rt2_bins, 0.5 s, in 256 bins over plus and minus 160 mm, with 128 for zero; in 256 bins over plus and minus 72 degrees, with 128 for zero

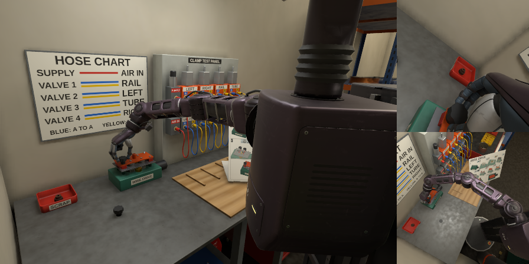R 531 -466 124, -1 3 -100, 83 56 1, 28, tips 12 17 105, 20 57 106, 5 57 106, -8 34 55, -18 32 50. Base. Camera 203 325 497, 4 -95 -30, -100 -5 4

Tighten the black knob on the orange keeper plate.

0 128 128 128 127 128 64 226 129 142 125 128 123 126 128 125 126 128 128 126 129 128 127 128 128 128
